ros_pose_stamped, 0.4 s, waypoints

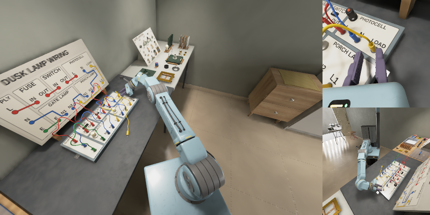R 754 295 65, -5 89 -46, 100 6 0, 27. Base. Camera 15 165 677, 63 -17 -76, -26 -97 0
pose: {position: {x: 0.7541, y: 0.2948, z: 0.0646}, orientation: {x: -0.586, y: -0.622, z: -0.357, w: 0.377}}
gripper: {position: 0.0267}
base: {forward: 0.0000, left: 0.0000, turn_left: 0.000}

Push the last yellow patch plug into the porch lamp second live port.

pose: {position: {x: 0.6931, y: 0.2251, z: 0.0948}, orientation: {x: -0.508, y: -0.717, z: -0.277, w: 0.388}}
base: {forward: -0.0002, left: -0.0001, turn_left: 0.000}
